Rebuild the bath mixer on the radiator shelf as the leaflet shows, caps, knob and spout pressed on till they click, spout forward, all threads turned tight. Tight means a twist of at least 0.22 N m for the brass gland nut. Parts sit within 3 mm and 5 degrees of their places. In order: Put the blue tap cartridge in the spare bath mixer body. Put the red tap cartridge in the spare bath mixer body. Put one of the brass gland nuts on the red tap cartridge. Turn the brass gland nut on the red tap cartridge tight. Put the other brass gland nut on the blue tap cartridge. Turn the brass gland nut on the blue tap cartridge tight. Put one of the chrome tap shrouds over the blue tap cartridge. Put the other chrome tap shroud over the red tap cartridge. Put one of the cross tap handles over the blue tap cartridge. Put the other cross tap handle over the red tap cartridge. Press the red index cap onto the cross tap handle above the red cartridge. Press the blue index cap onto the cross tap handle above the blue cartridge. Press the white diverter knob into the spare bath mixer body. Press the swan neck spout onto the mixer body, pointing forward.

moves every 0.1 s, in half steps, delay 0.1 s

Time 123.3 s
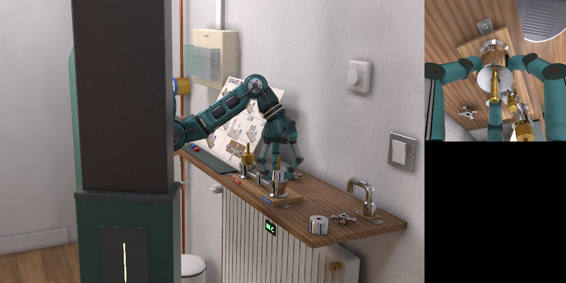C514 R546607586501600500412501547044t500469652i527516653m475514652e472580591

Rt500499500
Rt500499500i501501500m499501500
Rt500498500i501501500m499501500
Rt500493500i505503500m493504500
Rt500489500i510506500m489506500
Rt500492500i508504500m491505500
hold
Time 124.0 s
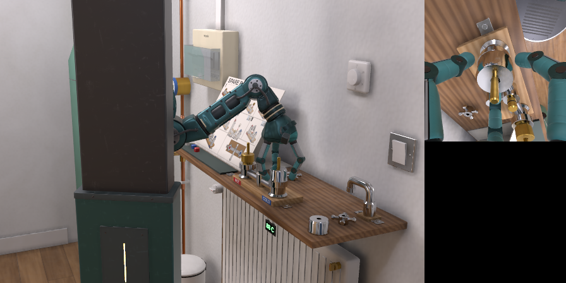C514 R546607586500600500412500547064t500459653i535520653m466520652e472580591

hold
hold
R500492500
R500472500
R505454498499502502500
R516454487499504502500
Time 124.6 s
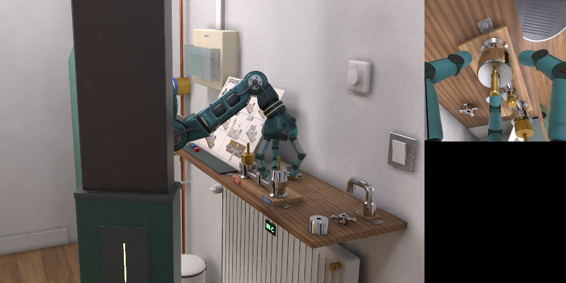C514 R546603586501600500412500547069t500457653i537522653m463521652e473580591

R533466470502508501500
R551484447502516501500
R562498425500522500500
R555506405498526499500
R542512394498528499500
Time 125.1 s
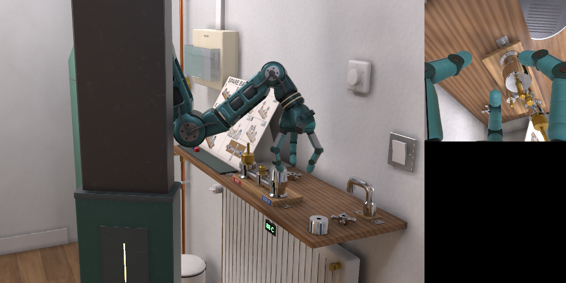C514 R557598574500600501418499557069t500457653i537522653m463521652e486576589

R528516386500530500500
R520520385500530500500
R515522386498530499500
R513526396496526499500
R510528420498518499500
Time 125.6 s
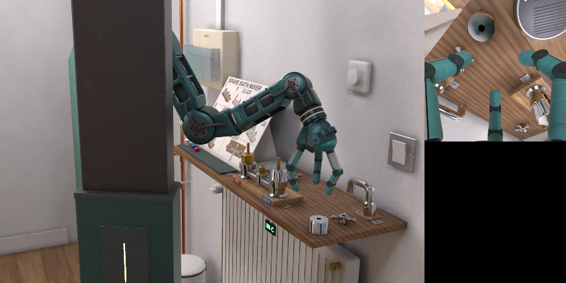C514 R563603545499600501436499577069t500457653i537522653m463521652e495572579

R507526449499512497500
R503516477
hold
hold
hold
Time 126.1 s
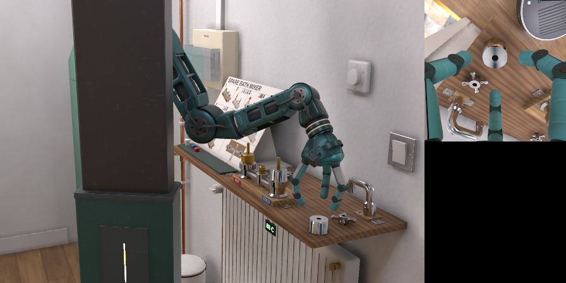C514 R564607536500600501442499581069t500457653i537522653m463521652e496570574

R500522500t500504500i496498500m503498500
R502544501497500501500t500504499i495497498m505497499
R499562502t500512497i485491495m515491496
R499562502t500502500i498499500m501499500
R498552499500498500500t500498501i503502501
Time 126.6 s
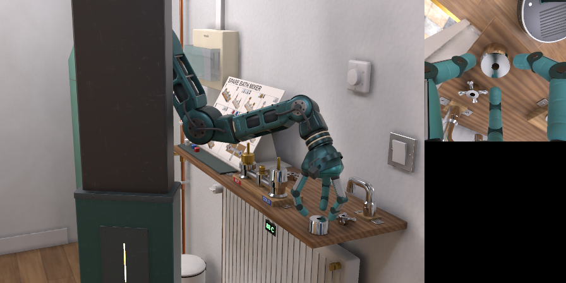C514 R565616536499600500442500581049t500465651i528516650m472516650e495571575

R500536500i506504502
R500518500
hold
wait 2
Rt500505500i496498500m504498500
hold
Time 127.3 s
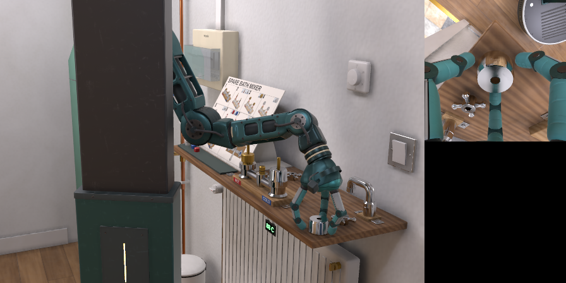C514 R565622536500600500441500581060t500461652i533519652m467519652e494572575

Rt500505500
Rt500505500i496498500m503498500
Rt500505500m503498500
Rt500505500i497498500m503498500
Rt500499500i496498500m500500501
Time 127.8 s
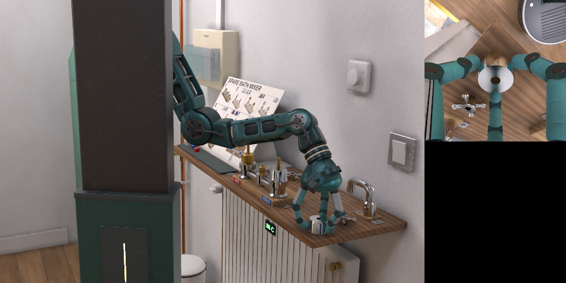C514 R565622536500600500441500581047t500469652i528516652m472516652e494572575

Rt500505498i493496498m506496498
Rt500516494i481489492m519489492
Rt500526489i471483484m531482483
R499488504t500526487i469482481m532481481
R498466510500498500500t500525488i469482482
R498440527500494500500
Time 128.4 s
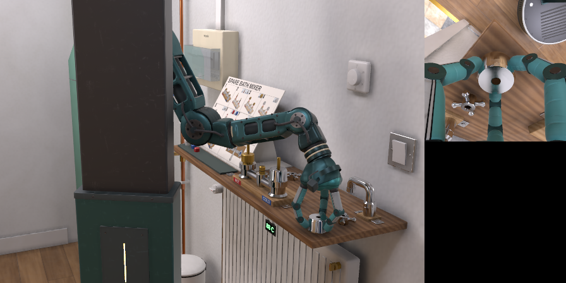C514 R564621537499600500441500581042t500472651i526515652m474515652e493572575

R495422552500488500500
R492414570500484500500
R492414581500482500500
R490418586500480500500
R484426590502478501500
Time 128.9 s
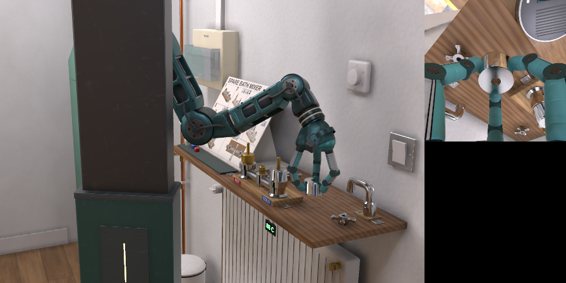C514 R563601552501600499432501573042t500472651i526515652m474515652e493573580

R473436595501476503500
R467448601501474503500
R459460604502472501500
R454472606502470501500
R448480604501470503500
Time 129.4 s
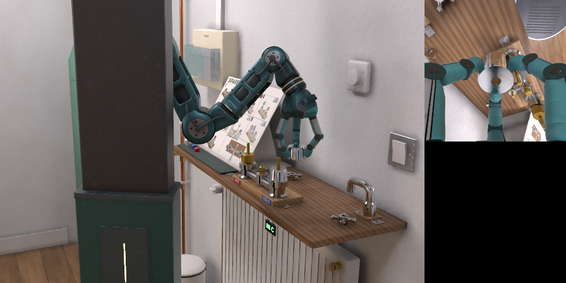C514 R555587577501600499417501556042t500472651i526515652m474515652e492574588

R445488605501468503500
R444494605502466501500
R442500604502464501500
R442500604501462503500
R442500604501460503500
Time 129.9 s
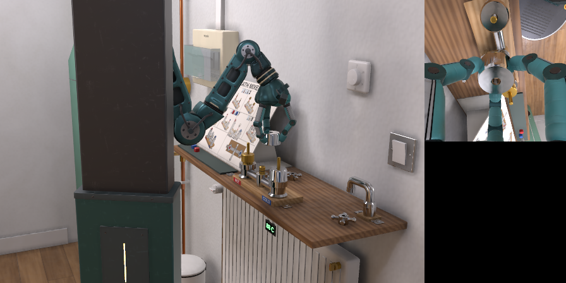C514 R541585603501600499404501529042t500472651i526515652m474515652e483577597

R446502599502460501500
R449508592502464501500
R461520571502470501500
R476536544502482501500
R487548521502490501500
